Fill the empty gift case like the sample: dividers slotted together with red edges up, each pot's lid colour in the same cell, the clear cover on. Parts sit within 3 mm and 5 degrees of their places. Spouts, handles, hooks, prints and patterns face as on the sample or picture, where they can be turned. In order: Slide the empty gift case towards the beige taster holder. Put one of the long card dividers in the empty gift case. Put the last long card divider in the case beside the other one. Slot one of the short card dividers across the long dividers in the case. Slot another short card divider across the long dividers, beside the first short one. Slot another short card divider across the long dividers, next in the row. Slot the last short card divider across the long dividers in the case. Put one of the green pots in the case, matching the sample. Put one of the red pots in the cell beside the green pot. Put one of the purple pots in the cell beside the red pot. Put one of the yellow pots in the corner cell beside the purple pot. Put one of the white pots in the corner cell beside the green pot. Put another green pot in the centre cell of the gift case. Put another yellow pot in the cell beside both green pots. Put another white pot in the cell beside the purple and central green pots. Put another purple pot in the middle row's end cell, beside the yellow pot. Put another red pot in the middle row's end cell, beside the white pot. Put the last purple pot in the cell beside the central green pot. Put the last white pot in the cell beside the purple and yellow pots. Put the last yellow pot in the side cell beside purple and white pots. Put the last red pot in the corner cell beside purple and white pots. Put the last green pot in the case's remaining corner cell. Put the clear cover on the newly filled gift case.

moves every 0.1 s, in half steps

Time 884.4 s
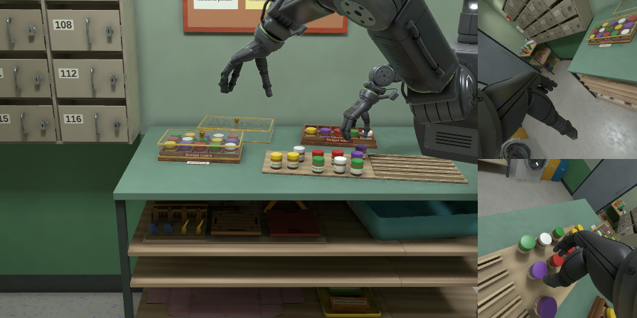C520 R588618630508600502409508460047t512509604i520569605m505569605r492534555l482533550e676551641 L500559524500600500586500450080t513510603i518411604m503410605r489410602l476412586e544504440

R494482399493434517500
R499488441494462511500
R501494472497482506500
hold
hold
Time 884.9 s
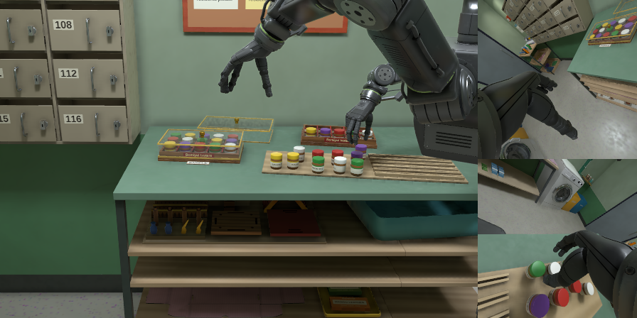C520 R587616617500600500425500434047t512509604i520569605m505569605r492534555l482533550e674553641 L500559524500600500586500450080t513510603i518411604m503410605r489410602l476412586e544504440

hold
R500510500
R500524500
R500546500498500500500
R502558498
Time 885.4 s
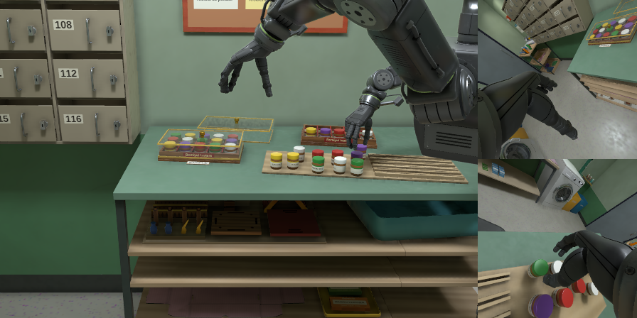C520 R587621617500600500425500434047t512509604i520569605m505569605r492534555l482533550e673554642 L500559524500600500586500450080t513510603i518411604m503410605r489410602l476412586e544504440

R502550498
R502532498
R502514498
hold
R500500498
hold
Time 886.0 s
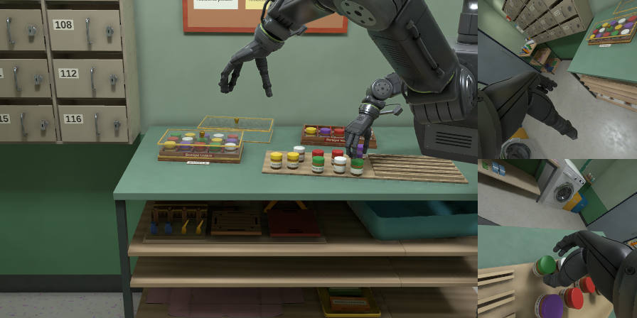C520 R587627617500600499425500434047t512509604i520569605m505569605r492534555l482533550e671556643 L500559524500600500586500450080t513510603i518411604m503410605r489410602l476412586e544504440

hold
hold
R499506496502500500500
R497516493
R497528493
R497534495t500503500i500497500m500497500
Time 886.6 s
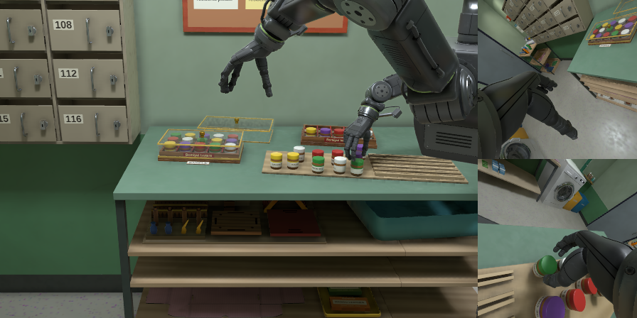C520 R586629617500600500425500434047t512509604i520569605m505569605r492534555l482533550e670558643 L500559524500600500586500450080t513510603i518411604m503410605r489410602l476412586e544504440

R498528498t500505500i500495500m500495500
R500520498t500505500m500495500
Rt500505500i500495500m500495500
Rt500504500i500495500m500495500
Rt500504500i500495500m500495500
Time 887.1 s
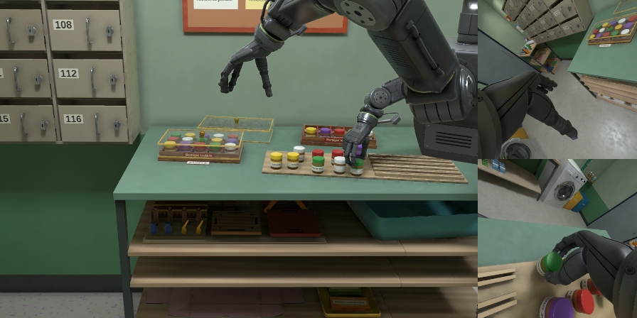C520 R586633617500600500425500434035t513515604i520562605m505562605r492534555l482533550e669560643 L500559524500600500586500450080t513510603i518411604m503410605r489410602l476412586e544504440

Rt500499500i499500500m500495500
Rt500501500i499499500m500499500
Rt501507499i499497499m500498499r500500499l500500499
R502488498t501513498i500494499m500496498r500500497l500500498
R502472498t501511498i500495499m500497498
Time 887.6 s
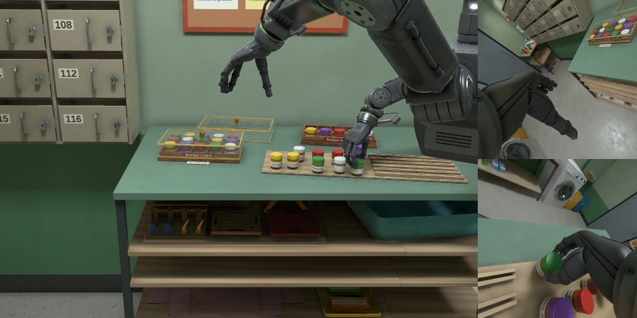C520 R586633617500600500425500434032t513515604i520561605m505560605r492534554l482533549e669559643 L500559524500600500586500450080t513510603i518411604m503410605r489410602l476412586e544504440

R502444498i500494499m500496498l501500498
R500418500r500500498l501500498
R500396498t500510498i499493499m500495499r500500498
R500386498t500512498r500500498l500500498
R502392498t501513498i499492499m500494499r500500498l500500498
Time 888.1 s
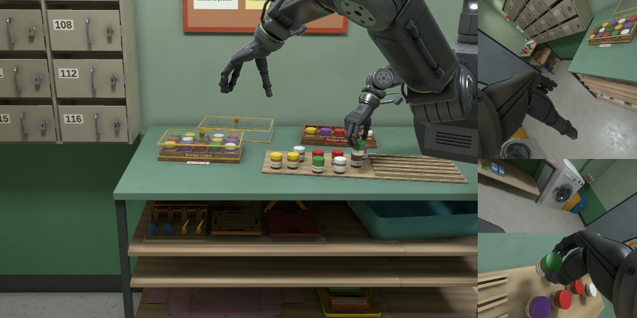C520 R586616617500600500425500434031t512516604i520561605m505559605r492534551l483533546e673553642 L500559524500600500586500450080t513510603i518411604m503410605r489410602l476412586e544504440

R502410498500500500500r500500498
R502438498i499492498r500500498l500500498
R500464498r500501498
hold
hold
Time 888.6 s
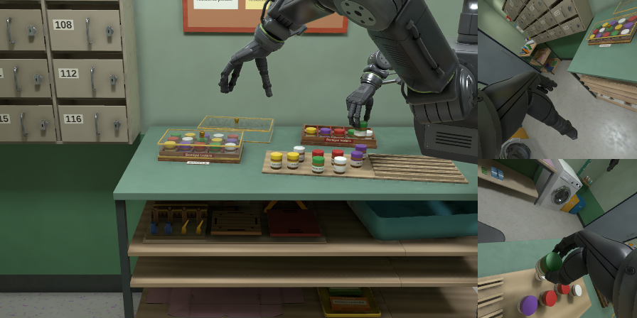C520 R586603617500600500425500434031t512516604i520560605m505559605r492535548l482533544e675550641 L500559524500600500586500450080t513510603i518411604m503410605r489410602l476412586e544504440

R502498498
R502498498t502514497r499501499l500501499
hold
hold
R496500509500506500500
R487502538500518498500
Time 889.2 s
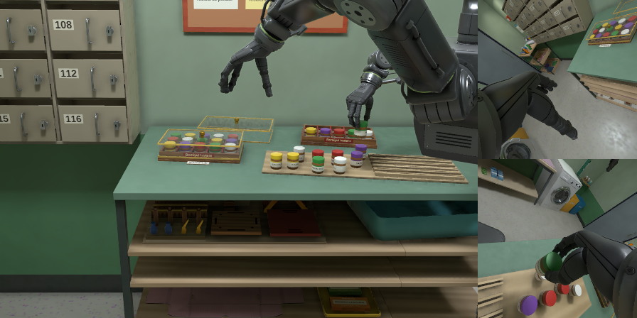C520 R586603617500600500424500435031t513516604i520560605m505559605r491536547l482534543e675550641 L500559524500600500586500450080t513510603i518411604m503410605r489410602l476412586e544504440

R473504582500536498500
R462506629500556498500
R458508675500574498500
R466510711501588496500
R482508737503598496500e469516515
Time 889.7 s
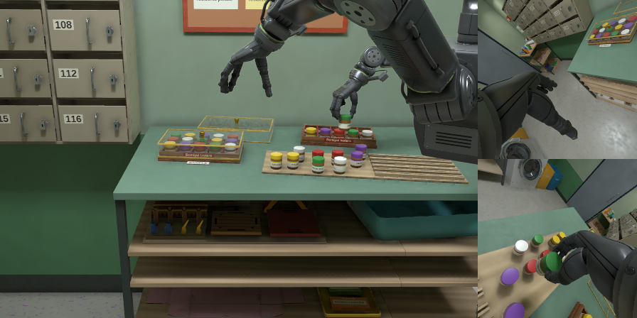C520 R578604646502600499404502471031t513516604i520560605m505559605r491536547l482534543e671553643 L500559524500600500586500450080t513510603i518411604m503410605r489410602l476412586e544504440

R504504749502604498500e465506514 Le500494502
R527496745504604501500e465502516
R547490726506598503500e469500513
R558486693508588501500e471496513
R559484655508572503500e476494510
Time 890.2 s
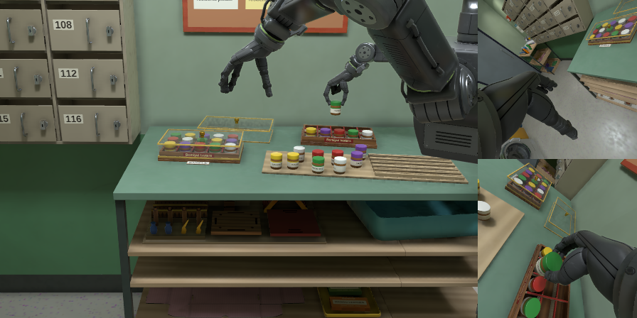C520 R583605696502600497410503543031t513516604i520560605m505559605r491536547l482534543e664554645 L500559524500600500586500450080t513510603i518411604m503410605r489410602l476412586e544503440

R551484613508554501500e481494507
R535488567506534501500
R519492530
hold
R502496500502502500500
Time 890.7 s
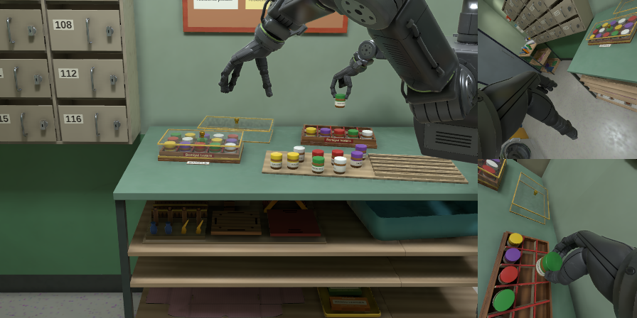C520 R590603712500600500423500564031t513516604i520560605m505559605r491536547l482534543e662553646 L500559524500600500586500450080t513510603i518411604m503410605r489410602l476412586e544503440

hold
hold
R501506496
R501520496
R501544496
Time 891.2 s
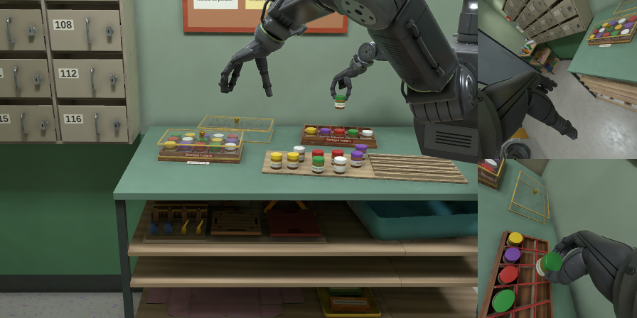C520 R589605712500600500423500564031t513516604i520560605m505559605r491536547l482534543e662554646 L500559524500600500586500450080t513510603i518411604m503410605r489410602l476412586e544503440

R501562496
R501572496
R500566498
R500548498
R502528498
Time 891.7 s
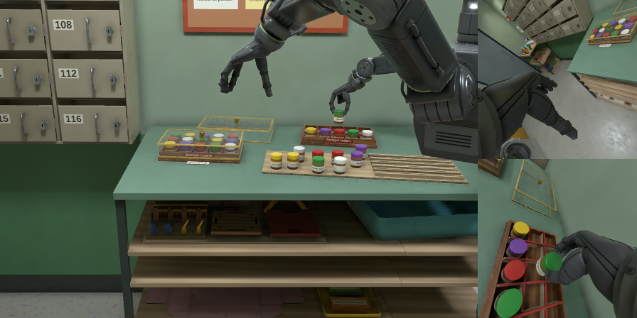C520 R589619712500600500423500564031t513516604i520560605m505559605r491536547l482534543e659557647 L500559524500600500586500450080t513510603i518411604m503410605r489410602l476412586e544503440

R501510496
hold
R501498496
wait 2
R502506498
R504516499
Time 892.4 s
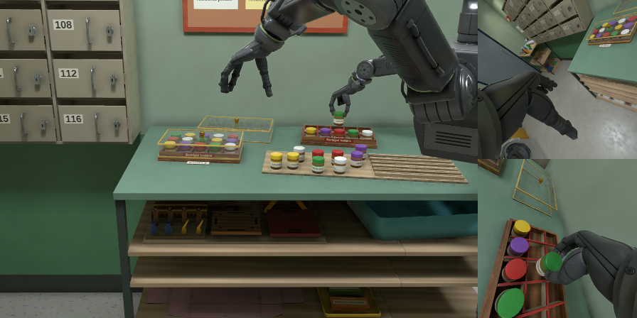C520 R590620712500600500423500564031t513516604i520560605m505559605r491536547l482534543e659557647 L500559524500600500586500450080t513510603i518411604m503410605r489410602l476412586e544503440

R504534499
R502546498
R502554498
R500552498
R500538498
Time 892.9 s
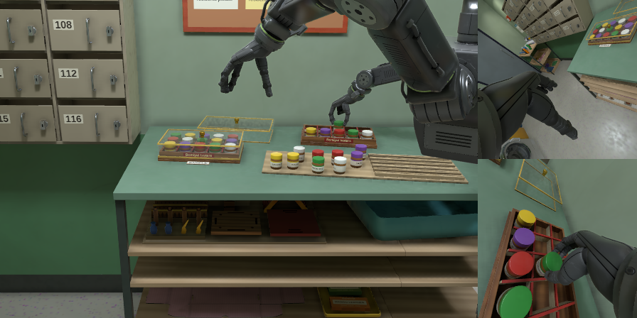C520 R590630712500600500423500564031t513516604i520560605m505559605r491536547l482534543e656561647 L500559524500600500586500450080t513510603i518411604m503410605r489410602l476412586e544503440

R500522498t501510498i498494499m501496499l500501500
R500510498t500503500i499498500m500499500l500501500
Rt500499500i500501500m500501500l500499500
Rt500499500i501501500l500499500
Rt500499500i501502500m500502500
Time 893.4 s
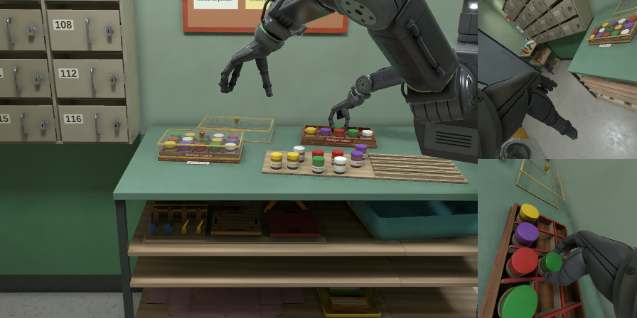C520 R590633712500600500423500564034t513514605i520562606m505560605r491536547l481534543e655562647 L501559524500600500586500450080t513510603i518411604m503410605r489410602l476412586e544503440

R500496498t500498500i500503500m500503500
Rt500495500i500506500m500508500r500499501l501500501
Rt500494500i500506500m500508500r500499504l501500503
Rt500497500i500504500r500499503l501499505
R501498496r500499506
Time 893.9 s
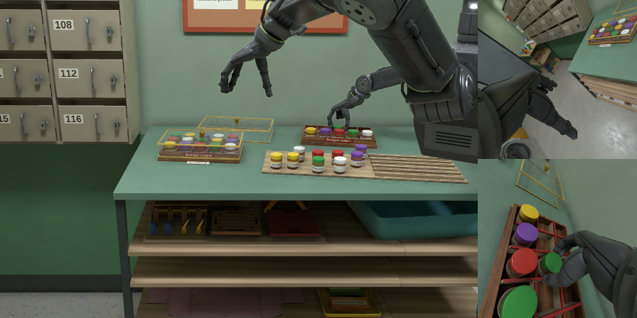C520 R590633712500600500423500564047t513509605i521568606m505569605r491535551l482533546e655562647 L500559524500600500586500450080t513510603i518411604m503410605r489410602l476412586e544503440

Ri499501500
Rr500499504
R500496498r500500502l500500501
R500484498l500500501
R497472493500498500500l500500501
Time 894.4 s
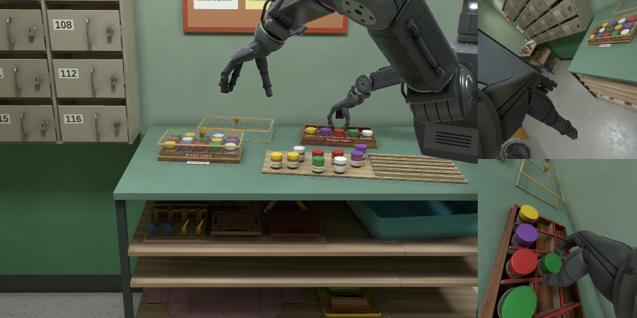C520 R590632712500600500423500564047t513509605i520569606m505569605r491534555l482533549e655562647 L500559524500600500586500450080t513510603i518411604m503410605r489410602l476412586e544503440

R486460477500490500500l500500502
R469456456500480500500
R451464434500470500500e508482499
R436476415500462500500
R421488398500452500500
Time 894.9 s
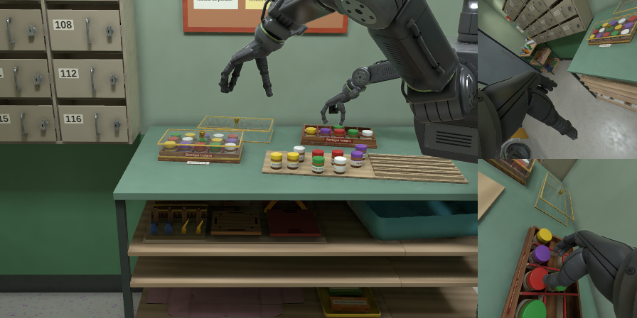C520 R581625700500600501413500549047t513509605i520569606m505569605r491534555l482533550e658558647 L501559524500600500586500450080t513510603i518411604m503410605r489410602l476412586e544503440

R411494386498446500500
R406498379498444500500
R404498377498442502500
R405498375500442502500e450508507
R404498377500442502500
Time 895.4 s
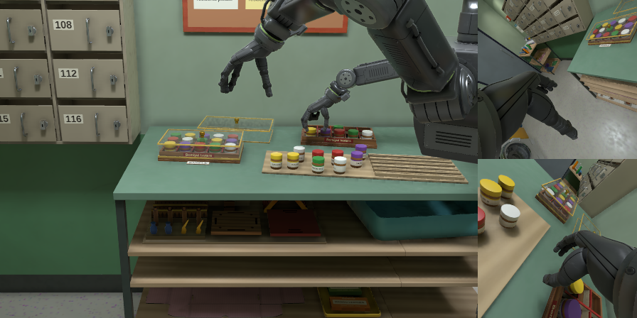C520 R561625675500600500400500508047t513509605i520569606m505569605r491534555l482533550e651560648 L500559524500600500586500450080t513510603i518411604m503410605r489410602l476412586e544503440

R404498377500442500500
R404498377498442500500
R406498377498442500500
R406498377498442500500e402518492
R408498380500444500500e401514486
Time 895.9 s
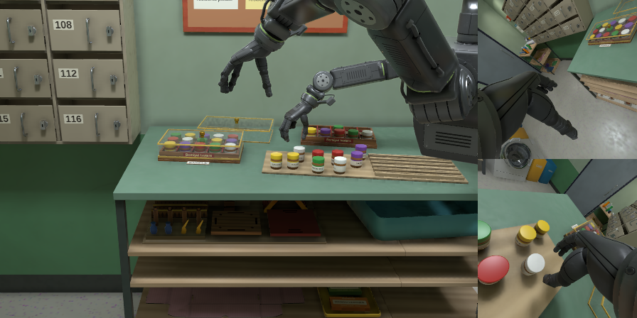C520 R540625648501600500406501465047t513509605i520569606m505569605r491534555l482533550e634564648 L500559524500600500586500450080t513510603i518411604m503410605r489410602l476412586e544503440

R413498387500448502500e396514481
R424500401500454502500
R439504420500462502500
R461506446500476500500
R479506470500486500500
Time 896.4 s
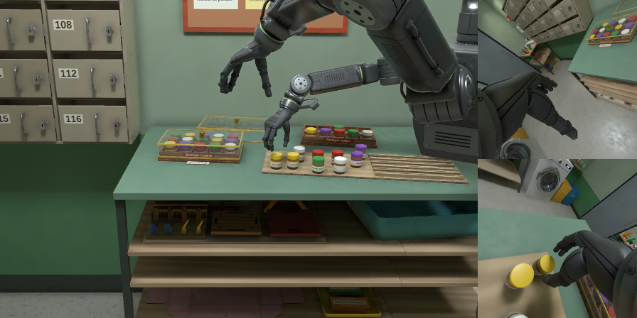C520 R526626630501600500420501440047t513509605i520569606m505569605r491534555l482533550e616567643 L500559524500600500586500450080t513510603i518411604m503410605r489410602l476412586e544503440

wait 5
R502500500
hold
hold
hold
R502508500
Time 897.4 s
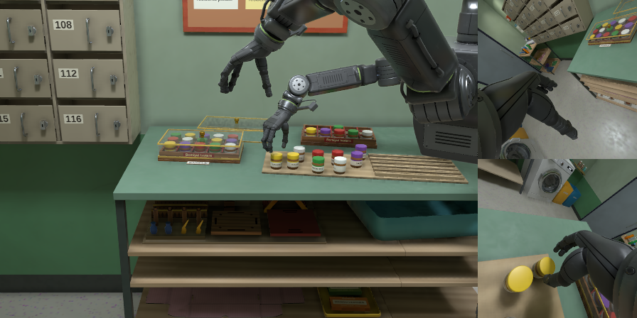C520 R525626629500600500421500438047t513509605i520569606m505569605r491534555l482533550e614567642 L500559524500600500586500450080t513510603i518411604m503410605r489410602l476412586e544503440

R502518500
R502528500
R502534500t500503500i500497500m500497500
R500530500502500502500t500505500i500495500m500495500
R502520498t500505500m500495500
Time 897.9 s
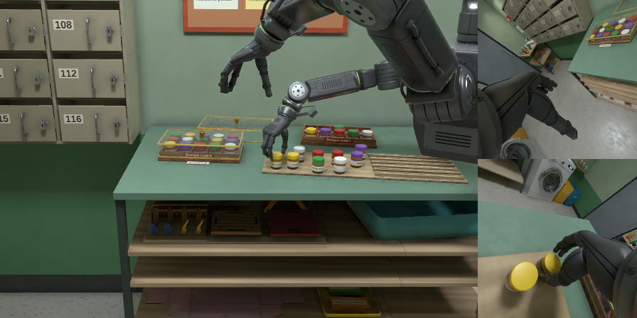C520 R525632630500600500421500438043t513511605i520567606m505567606r491534555l482533550e613570641 L500559524500600500586500450080t513510603i518411604m503410605r489410602l476412586e544503440

R502510498t500504500i500495500m500495500
Rt500504500i500495500m500495500
R502500500500500500500t500504500i500494500m500495500
Rt500501500i500494500m500495500
Rt500502499i500498499m500499499
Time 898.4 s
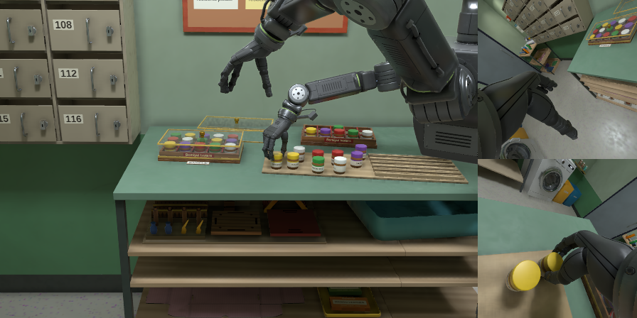C520 R525634630500600500421500438034t513514605i520560606m505560606r491534555l482533550e613571641 L500559524500600500586500450080t513510603i518411604m503410605r489410602l476412586e544503440

R502496498t500508499i500497499m500498499r500500499l501500499
R502484498t501514498i499496499m500496499r500500497l501500498
R502466498t501515498i499494499m500495499
R502444500i499492498m500493498l501500498
R506428503500502500500r500500498l501500498e510462512
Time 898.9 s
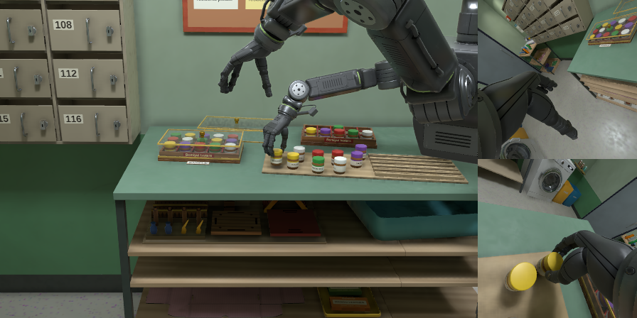C520 R525629630500600500421500438032t513517605i520561605m505561606r492534553l483533548e614569642 L500559524500600500586500450080t513510603i518411604m503410605r489410602l476412586e544503440

R520430516500510500500t501513497r500500498
R537440533500520500500r500500498l500500498
R559460555500534500500
R578474577500546500500r500500498l500500498
R597488595498556500500
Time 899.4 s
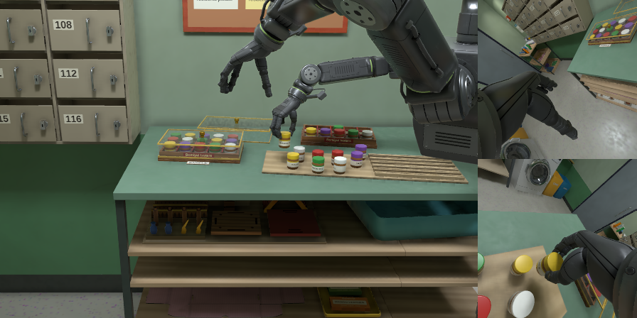C520 R533618639500600501412500453031t512516604i520560605m505560605r492534550l482533546e626562647 L500559524500600500586500450080t513510603i518411604m503410605r489410602l476412586e544503440

R609496607498564500500e616478513
R616500612500568500500t502514497i499493499r500501498l500501498e617476505
R617500615500568500500
R615498614500568500500
R615498614500568500500
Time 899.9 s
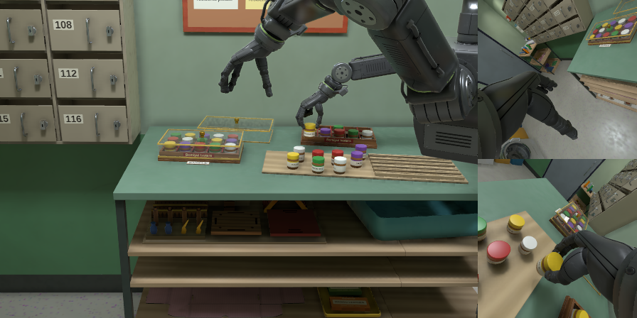C520 R557618663500600500400500501031t513516604i520560605m505560605r492534548l482534543e651558648 L501559524500600500586500450080t513510603i518411604m503410605r489410602l476412586e544503440

R615498614500568498500
R615498614500568498500i499492498r500501499l500501500
R615498614500568498500
R616498612502568500500
R614498612502568498500
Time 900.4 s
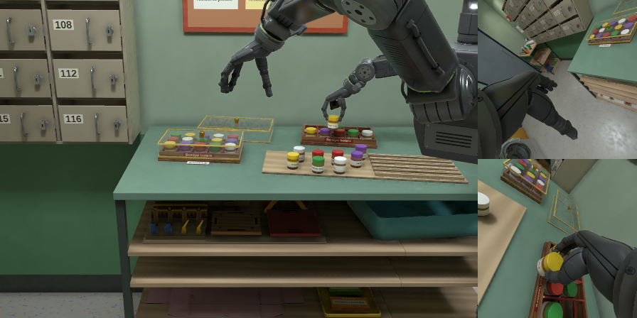C520 R582617689500600500414500550031t513516604i520560605m505560605r492535547l482535543e667555644 L500559524500600500586500450080t513510603i518411604m503410605r489410602l476412586e544503440

R611500607502566498500
R595502594500558498500
R578508577502546498500
R550510550502530500500
R528510525502516500500
